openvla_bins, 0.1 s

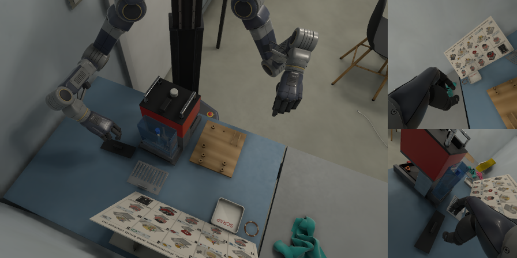R -339 17 1025, -1 49 87, 95 27 -14, 53, tips 15 12 125, 24 81 126, 6 81 125, -10 40 66, -22 39 60. L 278 -64 870, -11 68 72, 25 -68 68, 6, tips 15 -32 124, 16 -62 126, 7 -44 74, -10 -40 66, -21 -39 59. Base. Camera 1068, 4 -48 -88

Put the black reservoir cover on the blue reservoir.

127 136 143 129 128 129 142 128 128 128 128 128 128 128 128 128 128 128 128 128 128 128 128 128 128 128 128 128 16 128 128 128 128 128 128 128 128 128 128 128 128 128 128 128 128 128 128
